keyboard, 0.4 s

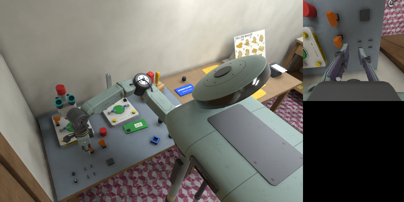R -274 910 572, 1 100 0, 40 0 -91, 26. Base. Camera 1036, 4 69 72, 100 -6 0

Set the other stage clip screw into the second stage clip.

> a31 f26 s84 e2
